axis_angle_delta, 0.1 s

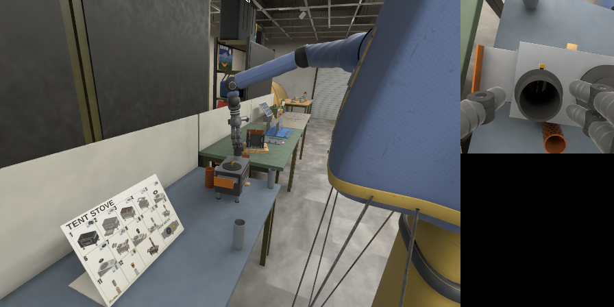R 708 -594 305, -16 -3 -99, -26 97 2, 70, tips 0 -47 176, 15 45 178, -15 46 178. Base. Camera 182 664 721, 39 -85 -34, -90 -43 5

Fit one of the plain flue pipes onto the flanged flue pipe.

position: -0.5 -0.2 2.1; rotation: -0.05 -0.24 0.97 2.6; gripper: 7.1; thumb: 0.0 0.0 0.0; index: 0.0 0.0 0.0; middle: 0.0 0.0 0.0
base: 0.0 0.0 0.0
